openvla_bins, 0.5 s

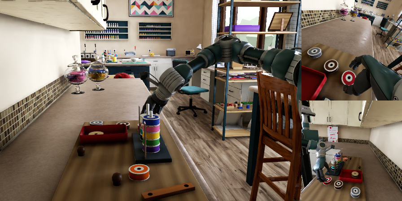R -24 74 1066, -40 90 16, -9 -22 97, 57, tips 15 9 124, 24 81 125, 7 81 126, -10 43 56, -22 42 51. Base. Camera 366, 0 -98 -22

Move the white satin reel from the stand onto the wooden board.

131 59 77 128 128 128 184 128 127 128 127 131 128 128 131 128 128 126 133 129 127 132 128 128 128
